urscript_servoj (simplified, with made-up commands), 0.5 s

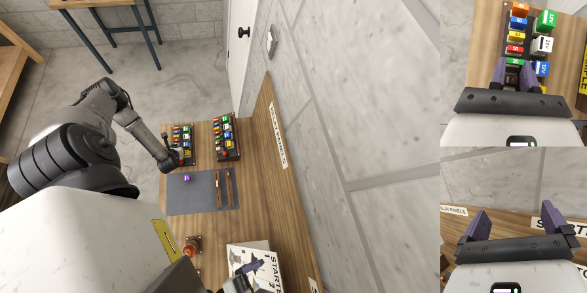R joints -59 -1 -19 135 12 39 138, 196 -156 393, 92 -11 38, -19 -97 17, 94. L joints 11 61 -91 106 -12 -84 -26, 181 444 64, 33 62 -71, 88 -47 0, 28. Torso joints 587. Base. Head 56 69. Camera 191 46 907, 20 30 -93, 83 -56 0
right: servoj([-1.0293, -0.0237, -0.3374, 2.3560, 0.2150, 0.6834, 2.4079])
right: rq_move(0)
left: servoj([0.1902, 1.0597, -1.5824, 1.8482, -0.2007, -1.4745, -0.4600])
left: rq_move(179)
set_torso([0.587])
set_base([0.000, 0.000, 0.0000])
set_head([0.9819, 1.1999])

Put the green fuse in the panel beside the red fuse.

right: servoj([-1.0295, -0.0231, -0.3369, 2.3553, 0.2152, 0.6843, 2.4082])
left: servoj([0.2095, 1.0464, -1.6123, 1.8247, -0.1968, -1.4676, -0.4422])
left: rq_move(196)
set_base([0.000, 0.000, -0.0003])
set_head([0.9801, 1.1999])
